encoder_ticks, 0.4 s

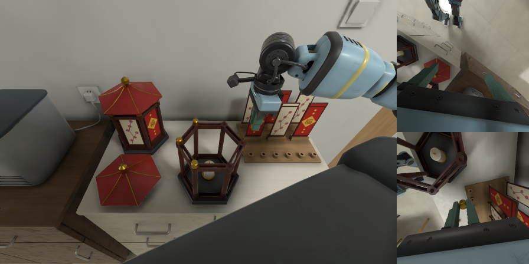R joints 95 67 -76 116 -89 98 -18, 398 -337 219, 0 0 -100, 92 -39 0, 17. L joints 124 56 -75 132 -56 105 -97, 270 226 372, 0 0 -100, 0 100 0, 110. Torso joints 502. Base. Head -23 46. Camera 109 -31 579, 64 -27 -72, -39 -92 0
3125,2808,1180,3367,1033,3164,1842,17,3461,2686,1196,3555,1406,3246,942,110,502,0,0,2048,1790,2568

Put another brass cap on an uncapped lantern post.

3168,2649,1167,3271,1034,3187,1906,0,3465,2685,1199,3556,1410,3247,945,110,501,0,0,2048,1791,2568
